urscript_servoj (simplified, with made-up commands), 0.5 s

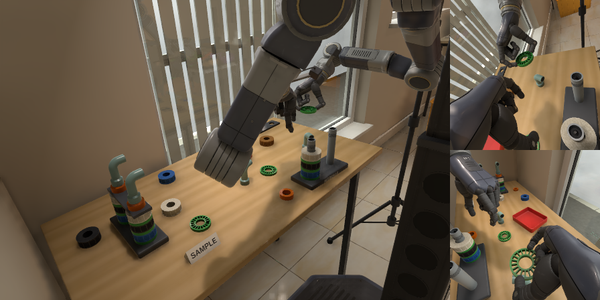R joints 84 38 -84 90 88 -87 -32, 358 -197 156, -44 41 -80, 68 73 0, 32, tips 15 14 111, 15 79 111, 6 45 63, -10 42 56, -22 42 51. L joints 46 32 -100 117 34 -69 13, 309 -43 169, -11 -9 -99, -55 83 -1, 43, tips 14 -7 120, 15 -86 121, 6 -44 74, -10 -40 66, -22 -39 59. Torso joints 656. Base. Camera -208 634 534, 70 -54 -46, -65 -76 -9
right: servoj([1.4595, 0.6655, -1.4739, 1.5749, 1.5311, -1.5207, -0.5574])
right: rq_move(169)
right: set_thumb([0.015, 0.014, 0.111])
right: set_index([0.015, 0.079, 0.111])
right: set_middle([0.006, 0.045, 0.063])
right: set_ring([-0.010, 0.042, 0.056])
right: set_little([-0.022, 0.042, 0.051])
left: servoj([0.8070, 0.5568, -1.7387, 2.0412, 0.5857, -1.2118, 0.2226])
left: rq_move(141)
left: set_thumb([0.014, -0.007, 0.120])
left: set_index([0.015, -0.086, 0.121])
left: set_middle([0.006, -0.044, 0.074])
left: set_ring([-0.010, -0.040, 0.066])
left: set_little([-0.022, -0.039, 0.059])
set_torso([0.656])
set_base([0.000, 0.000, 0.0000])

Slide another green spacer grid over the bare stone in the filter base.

right: servoj([1.6712, 0.6445, -1.7825, 1.8464, 1.5145, -1.6223, -0.5951])
right: rq_move(210)
right: set_thumb([0.015, 0.022, 0.110])
right: set_index([0.016, 0.072, 0.110])
right: set_ring([-0.011, 0.042, 0.056])
left: servoj([1.1775, 0.5631, -1.7962, 1.9624, 0.6765, -1.1031, 0.2348])
left: rq_move(140)
left: set_thumb([0.015, -0.007, 0.119])
left: set_little([-0.021, -0.039, 0.059])
set_base([0.000, 0.000, -0.0003])
